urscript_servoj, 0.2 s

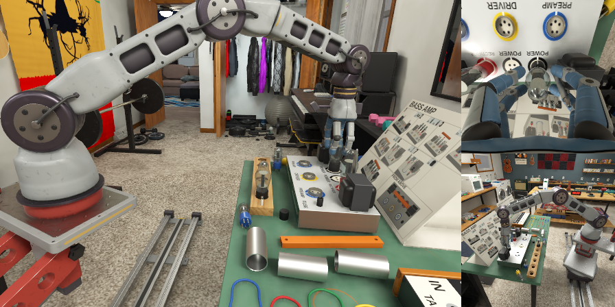R joints 45 55 55 0 70 -68, 812 -525 134, 1 0 -100, 92 39 1, 40, tips 18 -28 146, 18 28 146, -18 27 146, -18 -28 146. Torso joints 385. Camera -29 -609 391, 83 44 -34, 47 -88 1
servoj([0.7915, 0.9605, 0.9579, 0.0083, 1.2167, -1.1921])
rq_move(175)
set_thumb([0.018, -0.028, 0.146])
set_index([0.018, 0.028, 0.146])
set_middle([-0.018, 0.027, 0.146])
set_ring([-0.018, -0.028, 0.146])
set_torso([0.385])

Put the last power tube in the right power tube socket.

servoj([0.7915, 0.9314, 0.9399, 0.0082, 1.2635, -1.2004])
rq_move(167)
set_thumb([0.018, -0.030, 0.146])
set_index([0.018, 0.030, 0.146])
set_middle([-0.018, 0.030, 0.146])
set_ring([-0.018, -0.030, 0.146])
